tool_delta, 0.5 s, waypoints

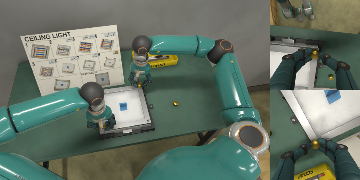R 32 663 519, 1 100 1, -97 0 24, 14, tips 0 -16 145, 12 16 147, -12 15 146. L -120 664 299, 1 100 1, -97 1 -23, 15, tips 0 17 145, 12 -16 147, -12 -14 146. Base. Camera 738, 1 81 59, 100 -1 0

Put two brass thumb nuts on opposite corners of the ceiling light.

R501500502500500502486t500517493i500486494m500489496 L500501501499500501486t500485494i500512495m500511495
